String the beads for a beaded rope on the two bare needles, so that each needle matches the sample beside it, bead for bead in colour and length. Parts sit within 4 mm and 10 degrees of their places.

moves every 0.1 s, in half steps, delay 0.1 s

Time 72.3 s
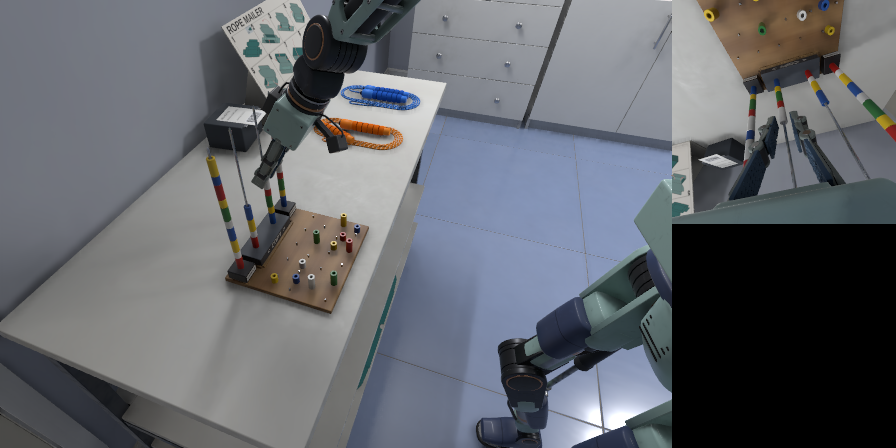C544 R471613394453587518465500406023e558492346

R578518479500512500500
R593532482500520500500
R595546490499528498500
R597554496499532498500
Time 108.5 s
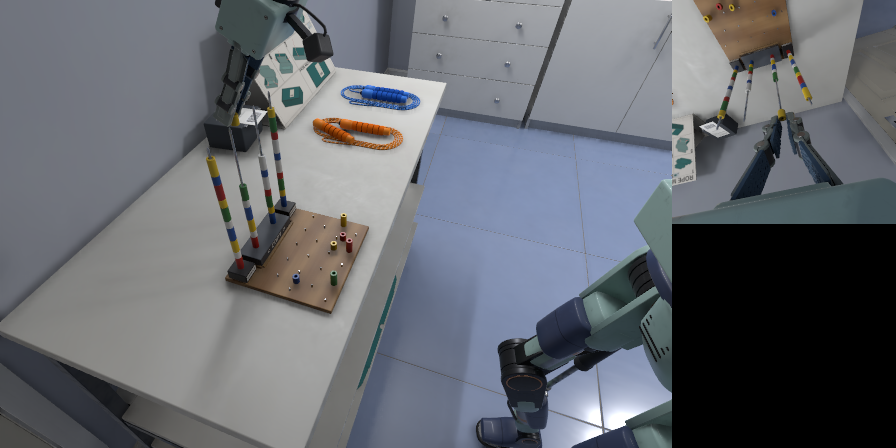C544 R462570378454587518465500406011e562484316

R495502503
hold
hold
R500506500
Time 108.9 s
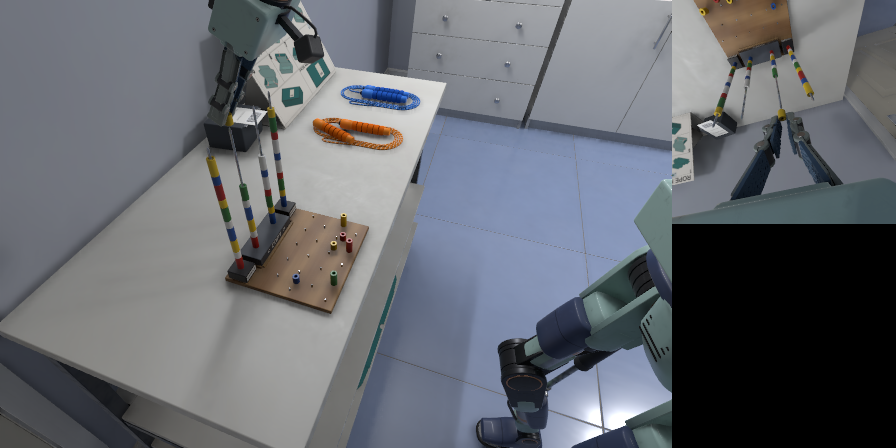C544 R461571379453587518465500406011e562484317

R500514500
R500518500
R500522500
R500534500
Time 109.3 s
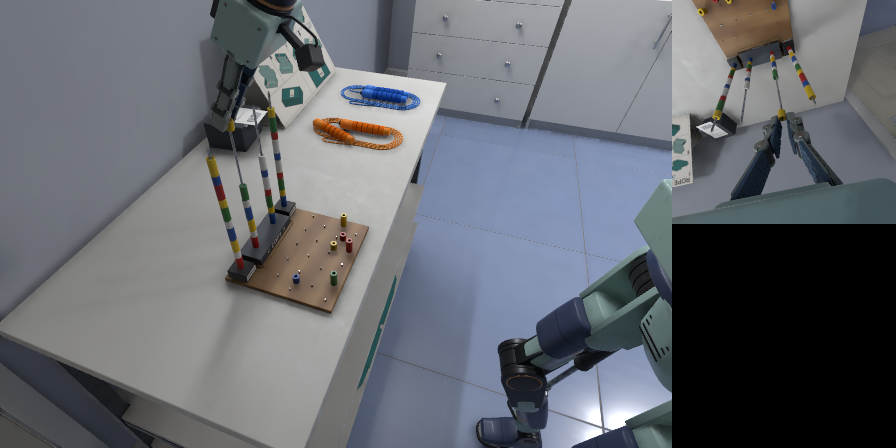C544 R461574378453586518465500406011e561485317

R500550500
R500568500
R500582500e475526509
R500578500e475526509
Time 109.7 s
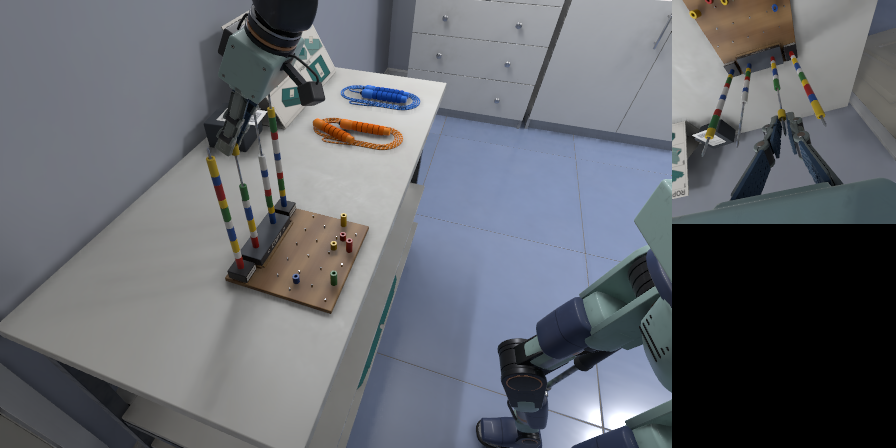C544 R461589379453586518465500406011e557489319

R502562499e483520510
R502540499
R500524500498500501511
R500512500
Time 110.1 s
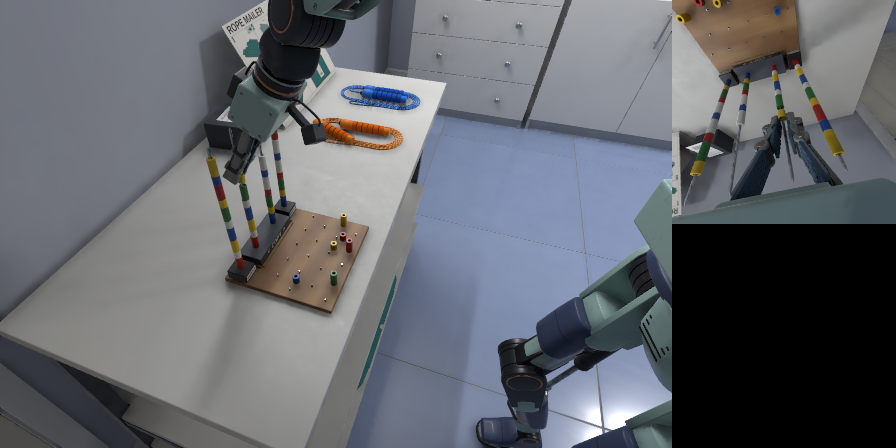C544 R461599379453586518465500406013e554493321

hold
hold
hold
R501500502
hold
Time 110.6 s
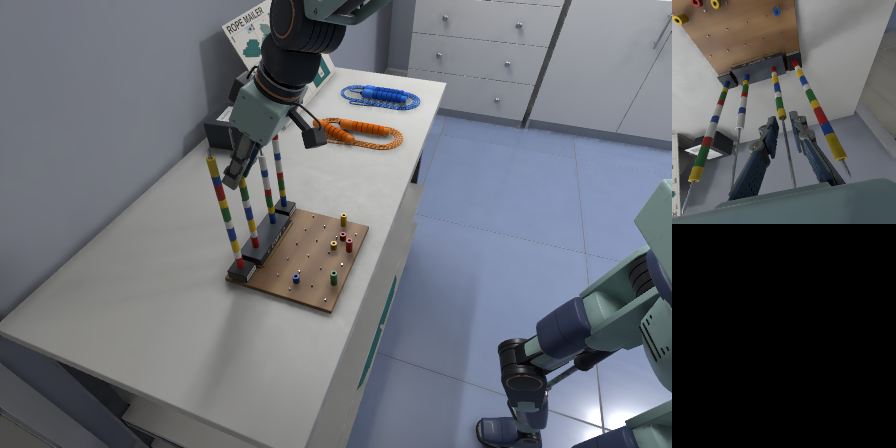C544 R461599379453586517465500406023e554493322

R500500500
hold
R502500499
R513502495
R528504489
R550510483
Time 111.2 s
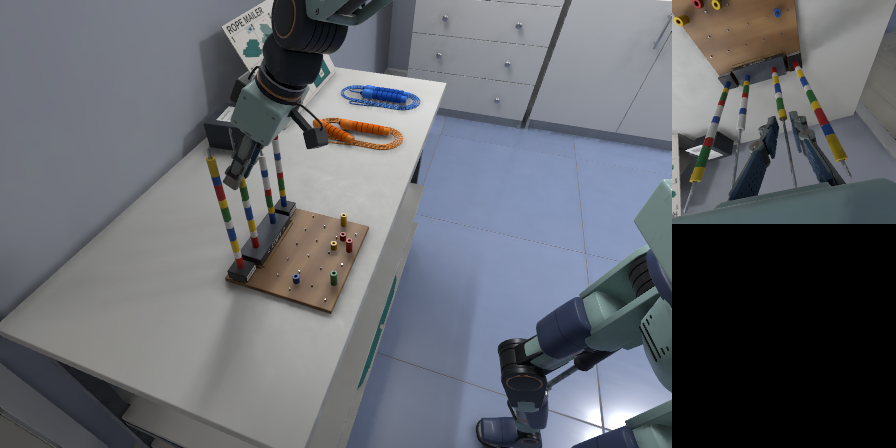C544 R463600378453586517465500406023e556491322

R573522482
R584540490
R581554498
R561548503e526486570
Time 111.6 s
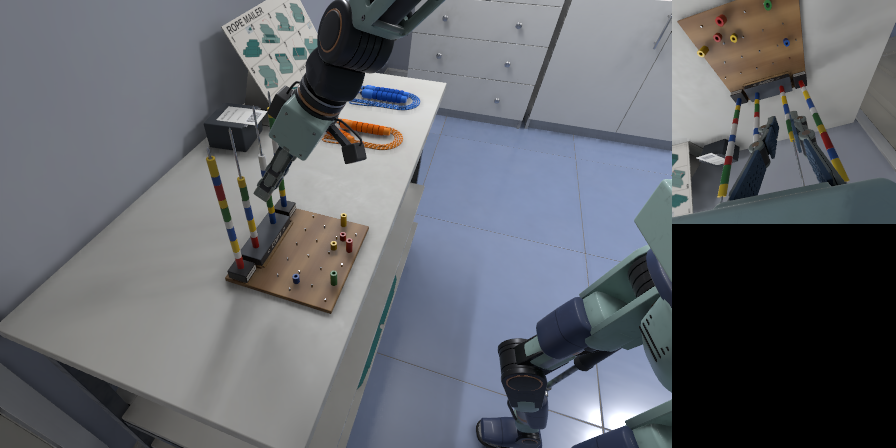C544 R479606375452586518465500406023e564483332

R540534503
R534532499501500497500
R533530502
R531526501
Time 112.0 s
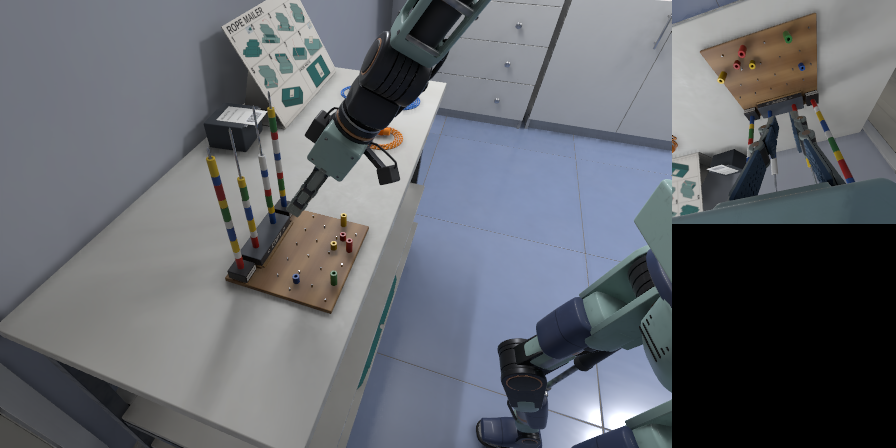C544 R488614376453586518464501407023e568482344

R544538505
R565558505
R568560508
R563556506
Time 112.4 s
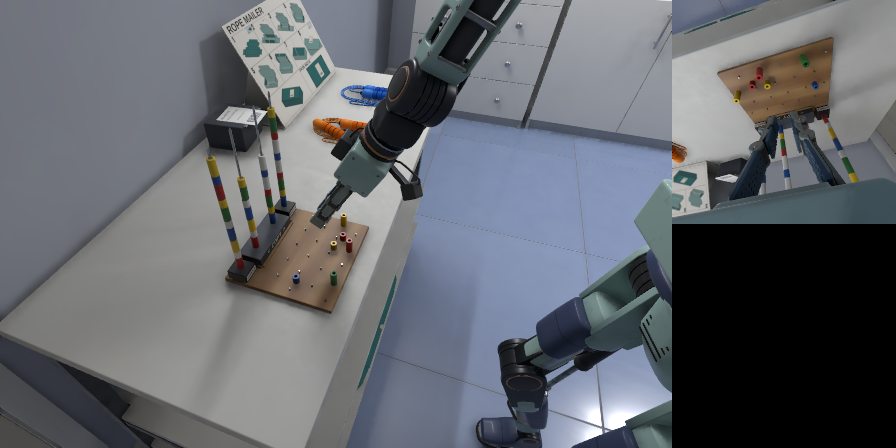C544 R500625377454587519464501407023e578490372

R550544504
R533530502
R517516502
hold
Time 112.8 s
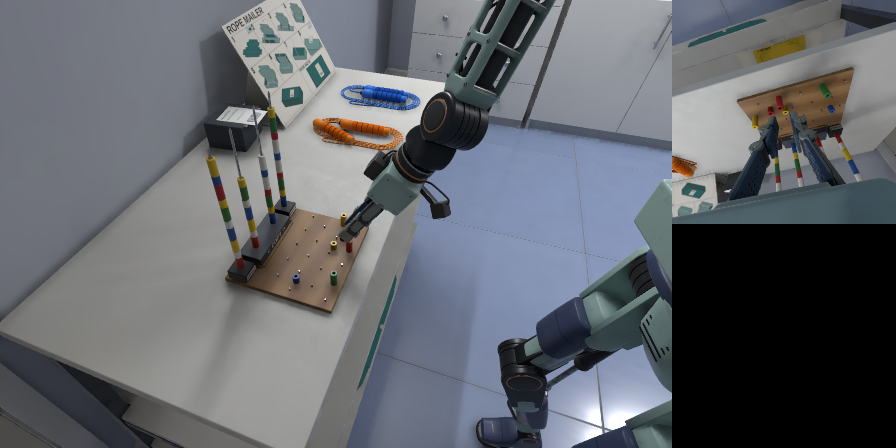C544 R509633378453587518464500407023e581495381

hold
hold
R498510501
R497520502
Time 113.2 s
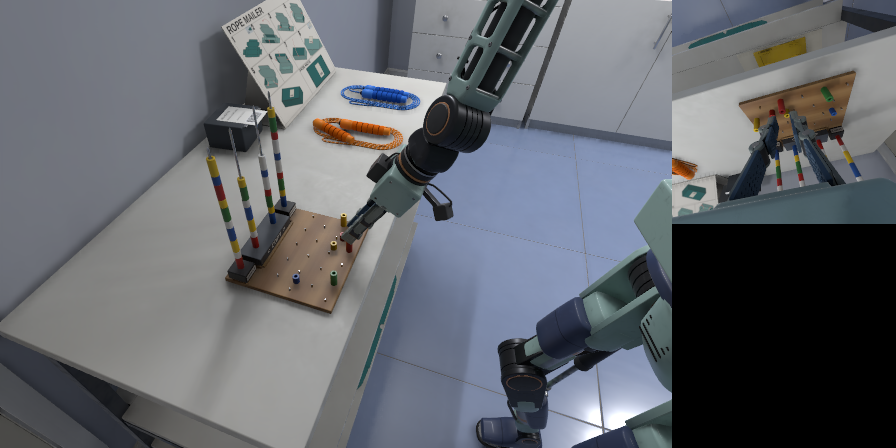C544 R510634378453587518464500407023e581496381

R492530502
R490532503
R492526502
R495514503
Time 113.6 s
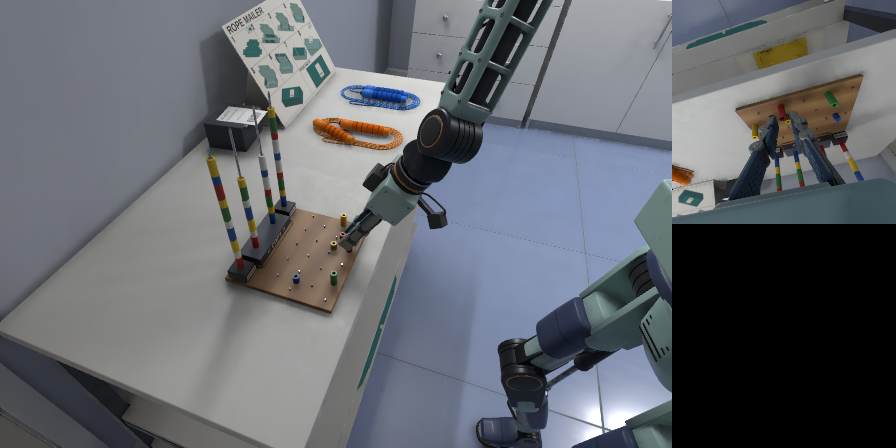C544 R508639379454587518465500407023e578501384

R498506501
hold
hold
R500500500498500501487
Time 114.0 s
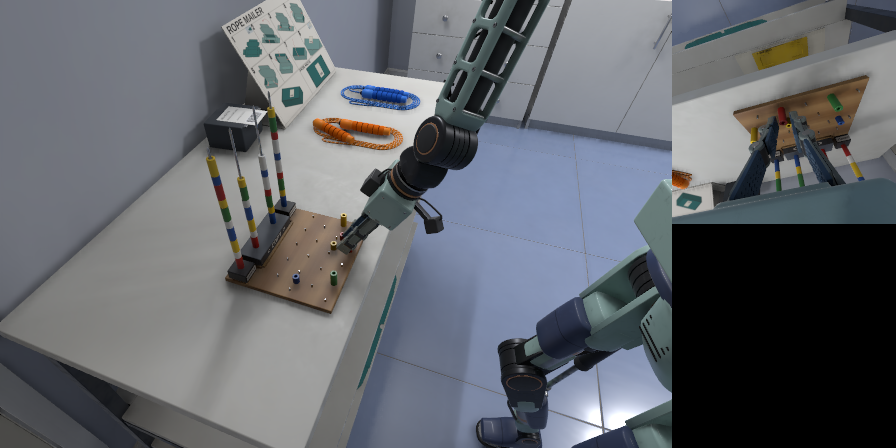C544 R508641379454587518465500406023e577503385

hold
R501500502500500500500
hold
hold
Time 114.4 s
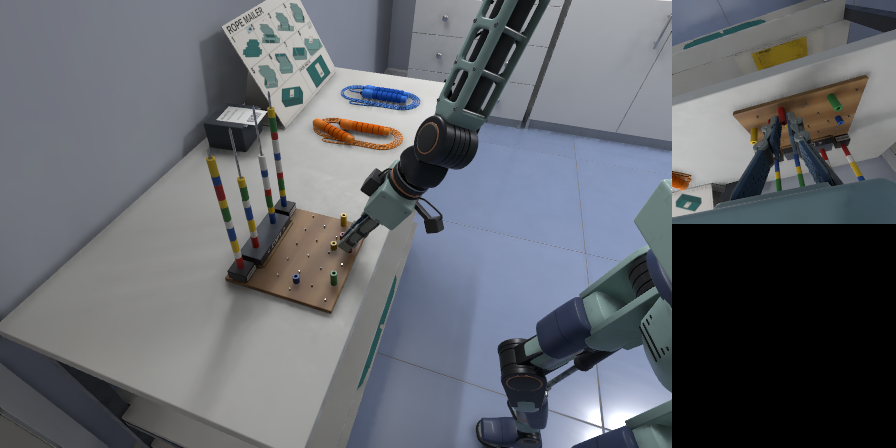C544 R508641379453587518465500406012e578504385

hold
R500486500e508490498
R499468498
R497442499
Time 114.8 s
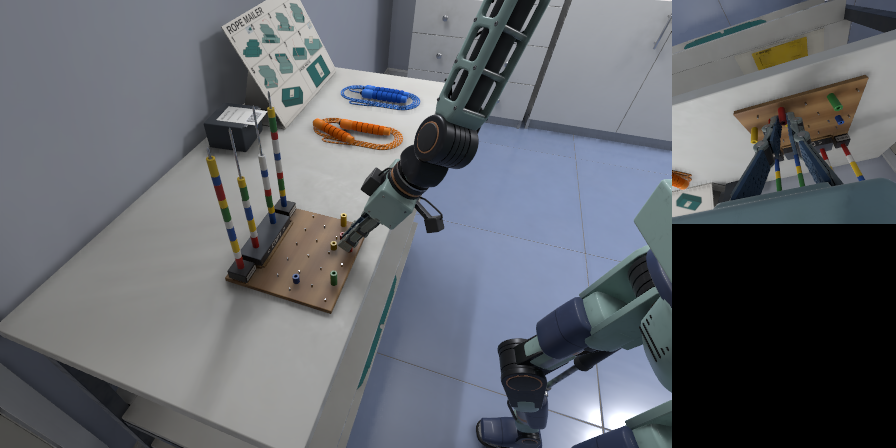C544 R508639379453587518464500407012e579501384

R490420499
R478408498
R469408497
R467426498e497442412
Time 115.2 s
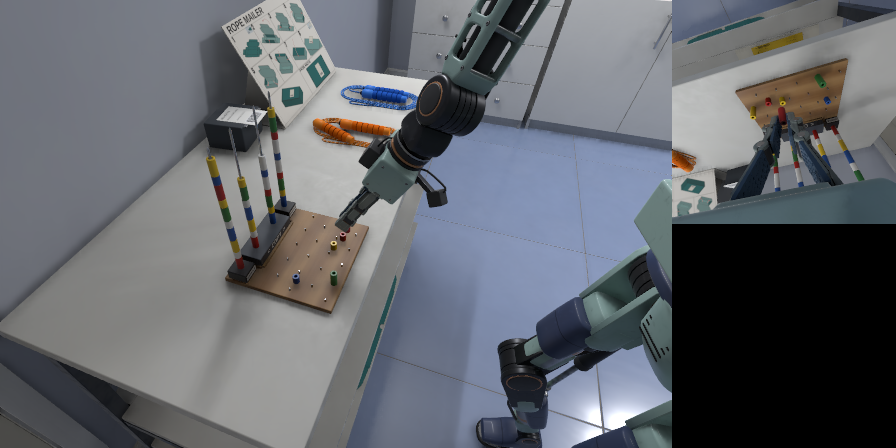C544 R505622379453587518465500406012e581483367

R474452499e493466438
R479466500e488476442
R480468497
R480466497
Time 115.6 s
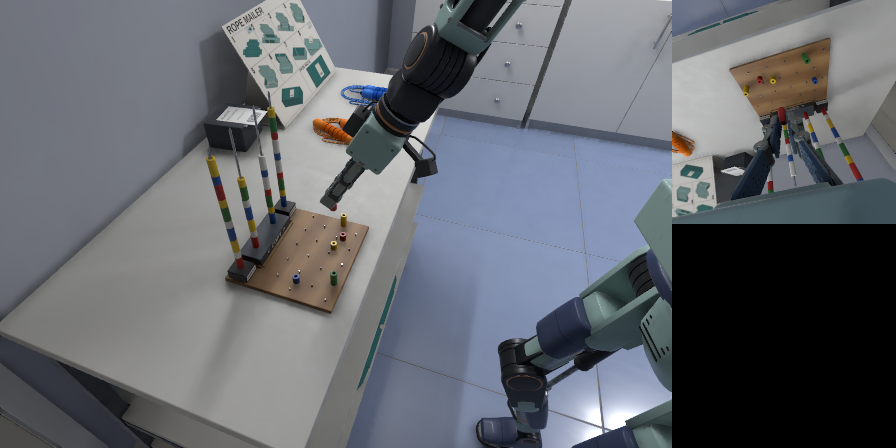C544 R500612378453587517465500406012e580478357

R477462499
R472454499
R474452499
R476454502e498494451
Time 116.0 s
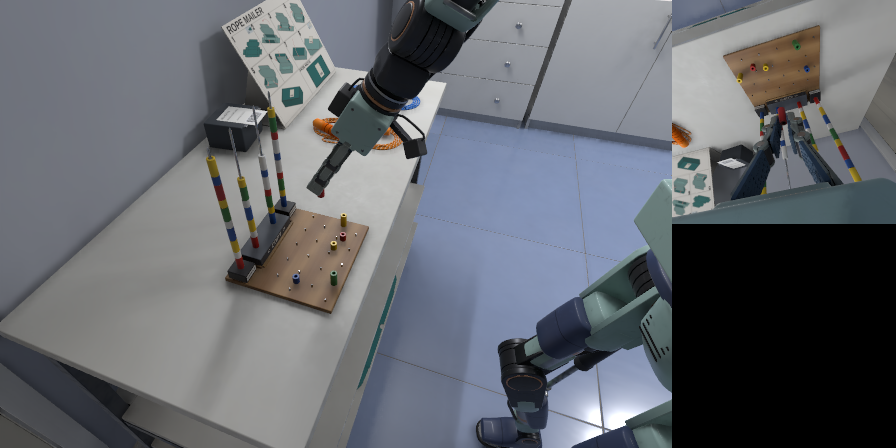C544 R493601377453587517465499406012e575474332

R467440502
R456420499
R449408494
R448406497
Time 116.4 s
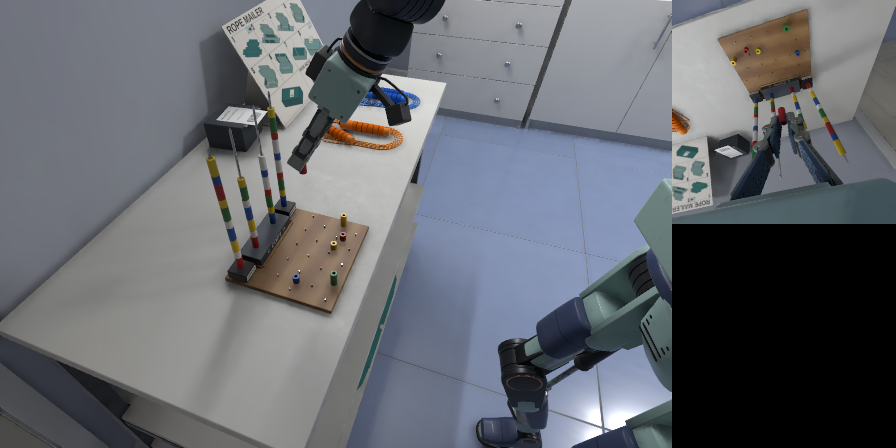C544 R485586377453587517465500406012e575473322

R445418501
R441434501
R437460503
R432484506
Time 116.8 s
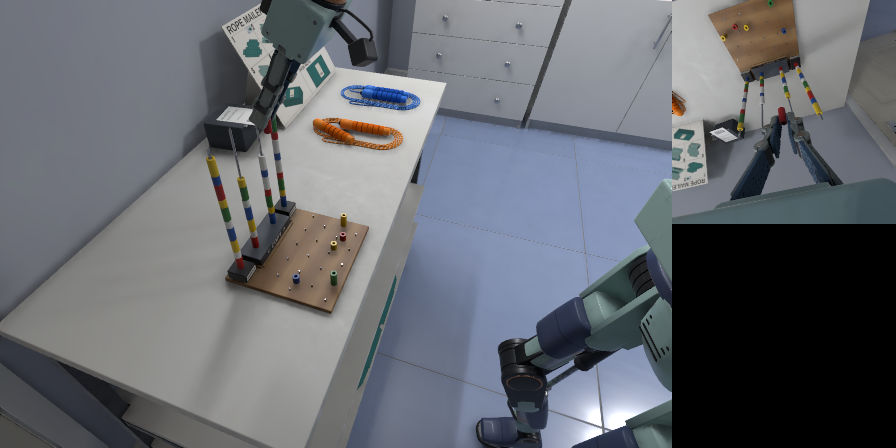C544 R473569377453587518464500407012e571476318

R445500508
R463506504
R481504504
hold
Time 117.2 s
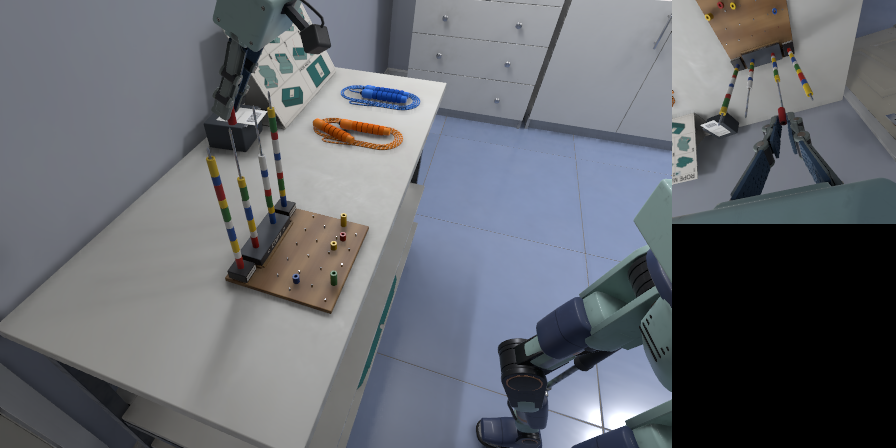C544 R463568378454587518464500407012e564482319

hold
hold
R500506500
R497514499
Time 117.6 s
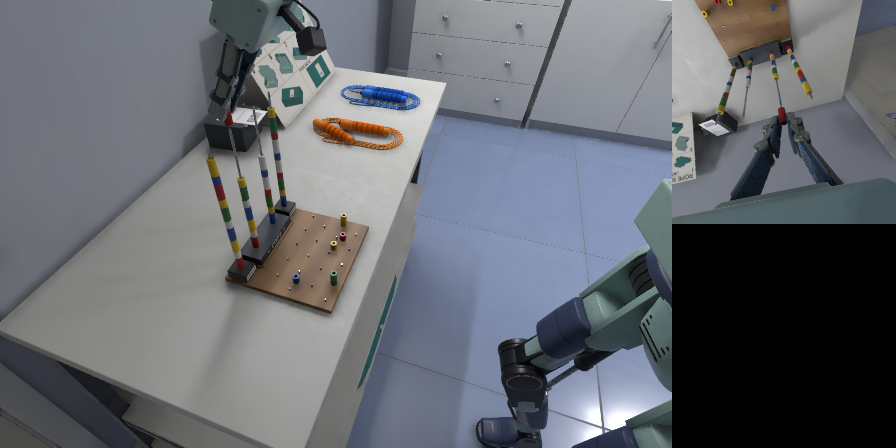C544 R462569378453586518464500407012e564482319

R498516501
R501516502
R503526501
R500540500e487514498
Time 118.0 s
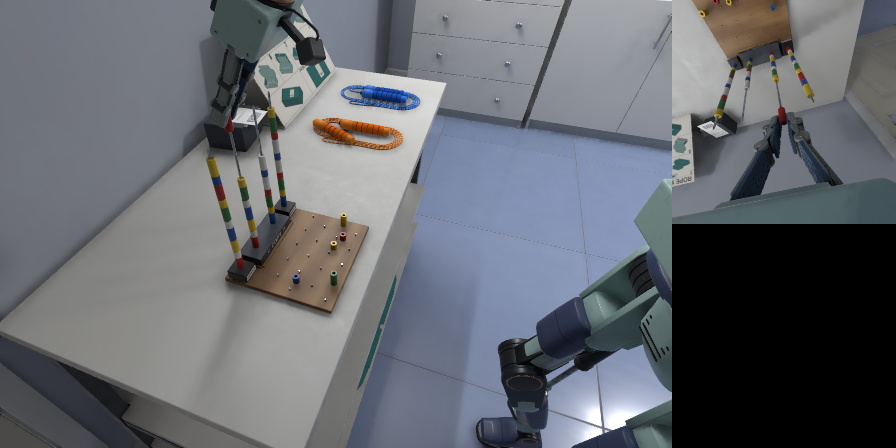C544 R462572378453586518464500407012e563483320

R497558499
R499572498
R501566502
R502556499
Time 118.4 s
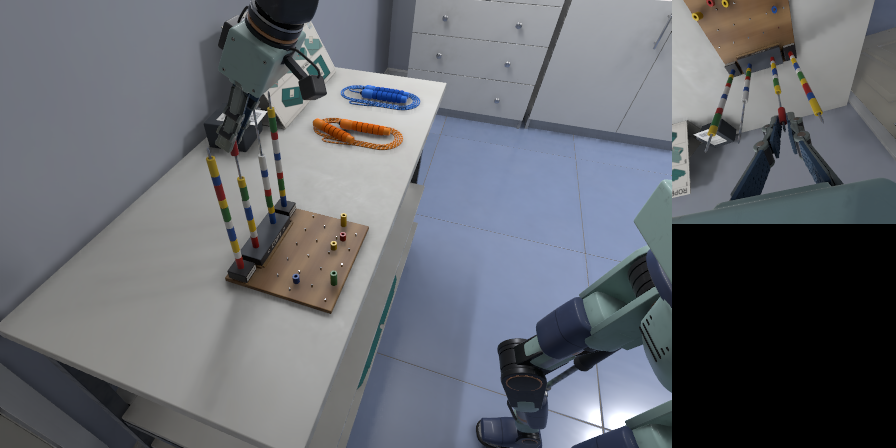C544 R462586378453587518464500407012e559487321

R502540499
R500522500500500500511
R500510500
hold
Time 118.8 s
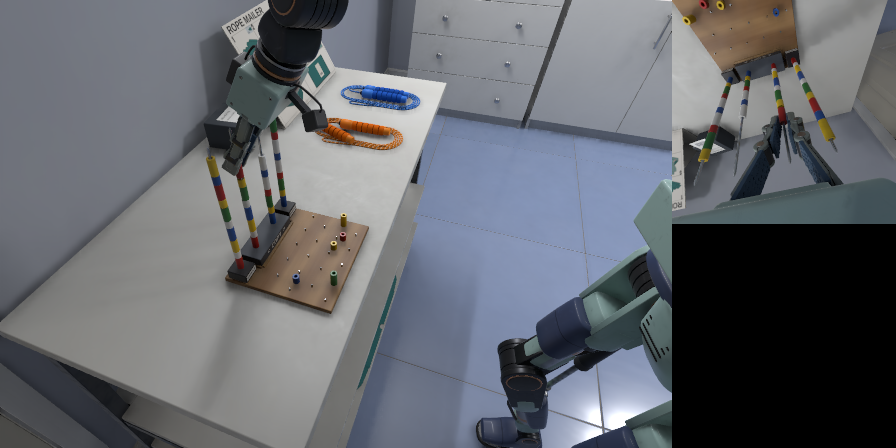C544 R462593378453587518464500407014e557489323

hold
hold
hold
R511500496
R526504490
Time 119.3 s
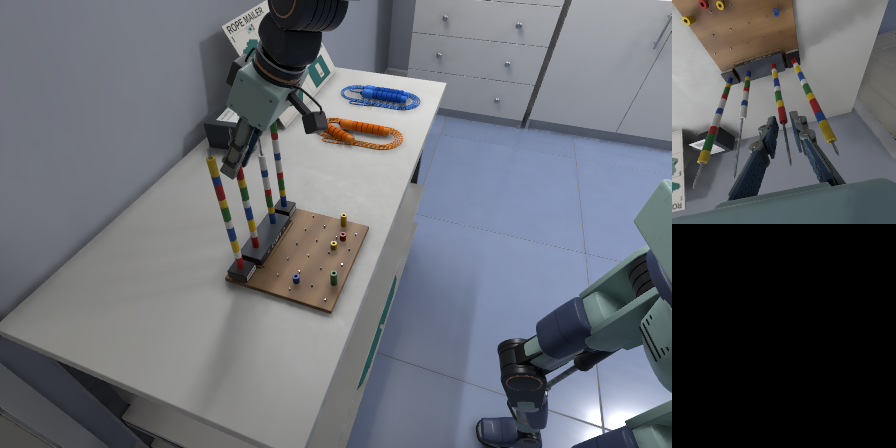C544 R462593378453587518464500407023e557489323

R544510480500502500500
R553518475500506500500
R549542468500516500500
R542566465500526500500
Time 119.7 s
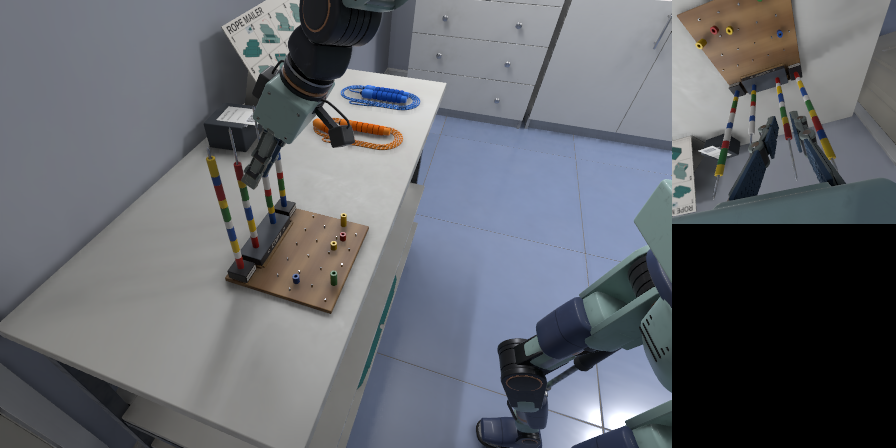C544 R473598373454586520459500409023e562484320

R534582463501532497500
R526582465501534497500
R522584465500534500500
R523584467500534500500
